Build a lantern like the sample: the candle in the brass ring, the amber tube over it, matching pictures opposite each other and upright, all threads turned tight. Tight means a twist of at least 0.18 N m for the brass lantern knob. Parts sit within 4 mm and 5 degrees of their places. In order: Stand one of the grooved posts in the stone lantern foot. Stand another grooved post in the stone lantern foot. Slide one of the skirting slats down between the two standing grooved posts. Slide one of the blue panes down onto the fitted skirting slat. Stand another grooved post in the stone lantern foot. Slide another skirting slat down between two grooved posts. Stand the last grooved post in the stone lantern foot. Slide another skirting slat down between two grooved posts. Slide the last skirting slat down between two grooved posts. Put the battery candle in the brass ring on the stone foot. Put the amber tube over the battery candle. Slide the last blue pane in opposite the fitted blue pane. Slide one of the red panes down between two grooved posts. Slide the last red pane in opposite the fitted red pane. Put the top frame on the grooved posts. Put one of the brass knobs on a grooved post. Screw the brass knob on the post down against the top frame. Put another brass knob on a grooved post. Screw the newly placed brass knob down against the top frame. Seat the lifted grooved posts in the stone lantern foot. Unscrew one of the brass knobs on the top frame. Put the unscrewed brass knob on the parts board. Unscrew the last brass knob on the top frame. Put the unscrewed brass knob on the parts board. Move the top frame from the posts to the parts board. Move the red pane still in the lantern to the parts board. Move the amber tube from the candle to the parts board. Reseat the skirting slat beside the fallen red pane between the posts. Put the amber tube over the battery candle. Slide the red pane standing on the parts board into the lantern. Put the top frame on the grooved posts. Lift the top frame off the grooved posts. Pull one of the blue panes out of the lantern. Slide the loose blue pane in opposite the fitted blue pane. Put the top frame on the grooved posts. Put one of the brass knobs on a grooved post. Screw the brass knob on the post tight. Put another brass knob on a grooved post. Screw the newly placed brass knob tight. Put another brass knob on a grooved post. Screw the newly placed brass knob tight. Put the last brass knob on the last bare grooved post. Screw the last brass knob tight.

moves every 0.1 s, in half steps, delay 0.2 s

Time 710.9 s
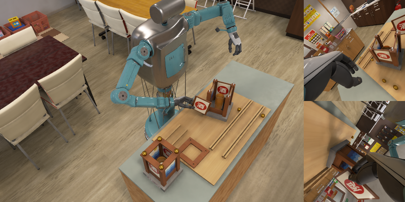C547 R541787499585520452549501587000t515540624i520555625m505555625e431736484 L614739569496600502452496587022t515471624i521435625m504434625e617706660

L437504413500530504500
L438504411500530504500
L438504411500532504500
L437504413500532504500
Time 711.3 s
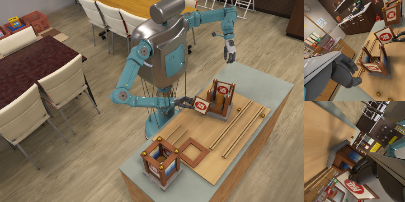C547 R541787499585520452549501587000t515540624i520555625m505555625e431736484 L600740551493600505473494596022t515471624i521435625m505434625e621705639

L439504414500532504500e487500402
L439504414500530504500e480498404
L438502411500530504500e472500403
L438504411500532504500
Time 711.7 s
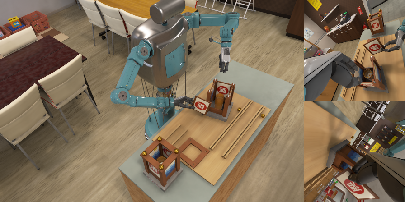C547 R541787499585520452549501587000t515540624i520555625m505555625e431736484 L587741532491599508497492600022t515471624i521435625m505434625e620706617

L437506413500532504500
L437504413500530504500
L439502414499530504500
L440504412499530504500
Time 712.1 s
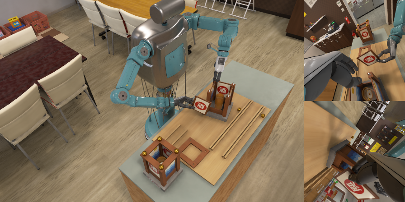C547 R541787499585520452549501587000t515540624i520555625m505555625e431736484 L574742513490599511520491597022t515471624i521435625m505434625e612707596

Ri500487494m499496498 L441506415500530504500e416496413
L446514429500526504500e421486428
L458524447499520502500e435488451
L476536473e468496477
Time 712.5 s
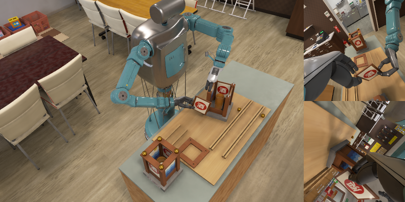C547 R541787499585520452549501587000t515540624i520555625m504555625e431736484 L560743495490598515542491590022t515471624i521435625m505434625e597707576

Ri500488495m501497499 L490546494498504499500e495510496
L496550505
L497548507
Ri498490496m500495498 L498528506
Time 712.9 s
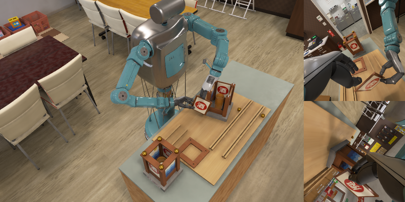C547 R541787499585520452549501587000t515540624i521554625m503555625e431736484 L554750488490598515551492586022t515471624i521435625m505434625e588707570

hold
L500502500
Rt502514494i499488495
L500500500
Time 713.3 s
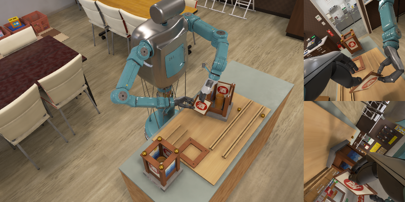C547 R541787499585520452549501587000t515540624i521555625m504556626e431736483 L553756489490598515551492586022t515471624i521435625m505434625e589710571

hold
hold
hold
hold
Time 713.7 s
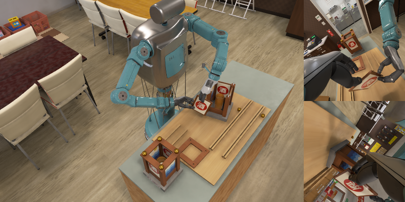C547 R541787499585520452549501587000t515540624i521554625m504556626e431736483 L553757489490598515551492586022t515471624i521435625m505434625e589710571

L511500504496498509500
L522502509493498517500e531516525
L526506510492498520500e532520528
L520510510491500518500
L508516507
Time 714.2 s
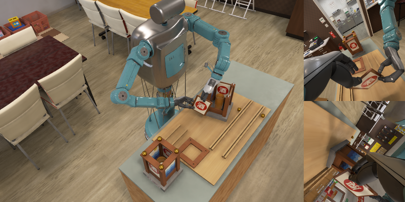C547 R541787499585520452549501587000t515540624i521554625m504556626e431736483 L556757490483598512551498586022t515471624i521435625m505434625e593712573

L499524504499500504500
L495526502
L495526502
L495526502
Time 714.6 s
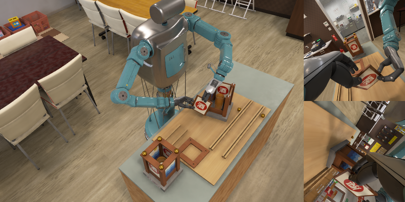C547 R541787499585520452549501587000t515540624i521554625m504556626e431736484 L557761491476597509550505586022t515471624i521435625m505434625e596717577

L492526503
L495516502
hold
hold
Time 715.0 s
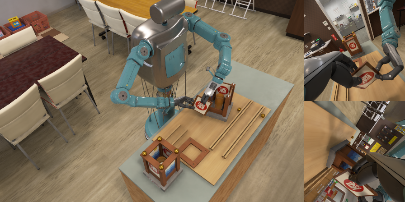C547 R541787499585520452549501587000t515540624i521554625m504556626e431736484 L556766492476597509550505586022t515471624i521435625m505434625e596720577

Lt500497500i500502500m500502500
Lt500495500i500504500m500504500
Lt500495500
Lt500495500i500504500m500504500
Lt500495500i500504500m500504500
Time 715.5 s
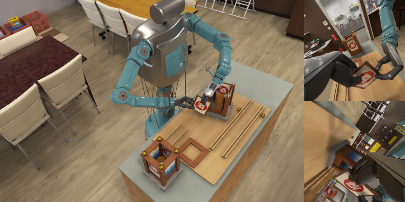C547 R541787499585520452549501587000t515540624i521554625m504556626e431736484 L556766492476597509550505586016t515468624i521437625m505437625e596720577

Lt500496500i500504500m500504500
Lt500495500i500505500m500504500
Lt500495500i500505500m500504500
Lt500495500i500505500m500504500
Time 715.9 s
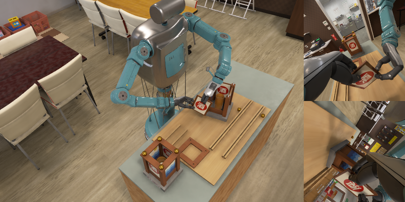C547 R541787499585520452549501587000t515540624i521554625m504556626e431736484 L556766492476597509550505586007t515463624i521442625m505442625e596720577

Lt500500499i499500500m500505500
Lt501492497i499504498m500501499
Lt502485494i499508496m500502498
Lt502479492i499512495m500504497
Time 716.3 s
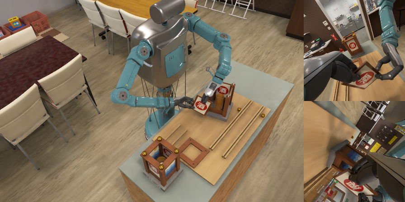C547 R541787499585520452549501587000t515540624i521554625m504556626e431736484 L556766492476597508550505586003t515462625i521444626m504445626e596720577

Lt502481493
hold
hold
Rt501507498i500494498m500497499
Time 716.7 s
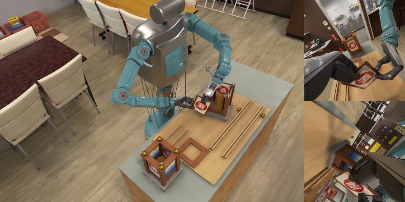C547 R541787499585520452549501587000t515540624i521554625m504556626e431736484 L556766492476597509550505586000t515459624i520445625m504444625e596720577

Rt500501500i500499500m500500501
Rt500499500i500501500m500501500
Rt500499500i500502500m500502500
Rt500498499i500502499m500503499
Rt500498500i500503500m500503500
Rt500491500i500509500m500509500
Rt500489501i500511501m500510500
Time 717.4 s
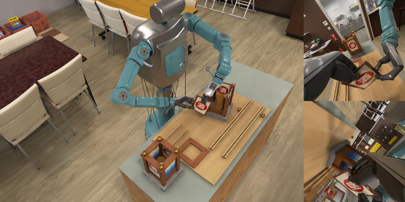C547 R541787499585520452549501587006t515537624i521557625m503558626e431736484 L556766492476597509550505586000t515459624i520445625m504444625e596720577

Ri500508500
Ri500504500
Rm501501500
hold
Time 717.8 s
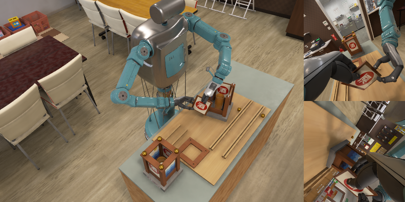C547 R541787499585520452549501587026t515527625i521567625m503568626e431736484 L556766492476597509550505586000t515459624i520445625m504444625e596720577

hold
hold
Lt501483493m500506497
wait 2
R486496508
R470494516
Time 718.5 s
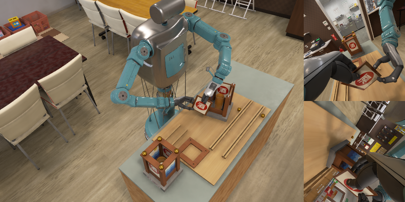C547 R541787499585520452549501587028t515526625i521568625m504569626e431736484 L556766492476597509550505586000t515459624i520445625m504444625e596720577

R458490524
R457490526 L500494500
R472494517 L508472497
L513446494
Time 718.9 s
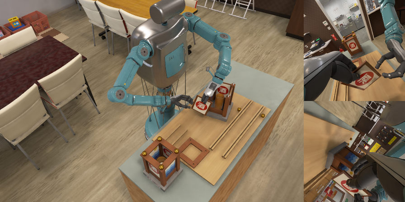C547 R534786503585520452549501587028t515526625i521568625m504569626e427733484 L556766492476597509550505586000t515459624i520445625m504444625e596720577

L517432494
L517428494e500456494
L517430494e498456493
L515438495e496464494
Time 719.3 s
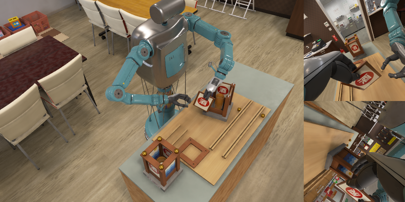C547 R532785504585520452549501587028t515526625i521568625m504569626e425731485 L559755491476597508550505586000t515459624i520445625m504444625e596716577

L510464497
L503486499
hold
hold
